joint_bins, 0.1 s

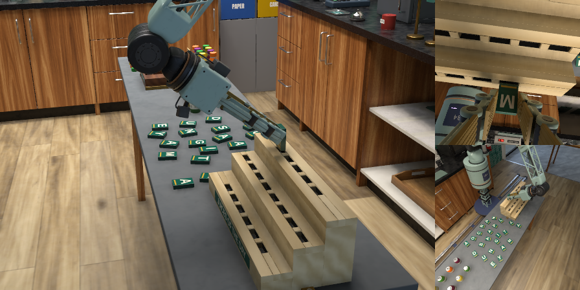R joints 15 61 79 -12 91 -9, 661 -238 191, -79 0 -61, -1 -100 1, 35. Torso joints 226. Camera 1034 858 642, -20 -90 -39, -97 23 -2

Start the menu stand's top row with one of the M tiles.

128 129 128 128 128 128 0 128
